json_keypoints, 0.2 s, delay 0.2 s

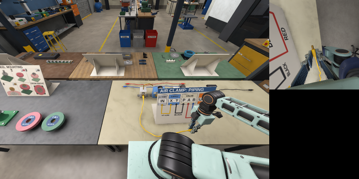R 194 -250 98, -23 0 -97, -97 -10 22, 14. Base. Head 0 49. Camera -2 135 729, 66 0 -75, 0 -100 0
{"arm": {"points": [221.1, -249.8, 215.4, 210.6, -248.3, 94.6, 177.3, -251.8, 102.3]}, "base": [0.0, 0.0, 0.000], "head": [0.000, 0.851]}

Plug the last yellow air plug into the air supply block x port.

{"arm": {"points": [260.0, -129.9, 217.6, 219.5, -128.6, 104.2, 202.0, -134.2, 112.2]}, "base": [0.1, 0.0, 0.000], "head": [-0.001, 0.851]}
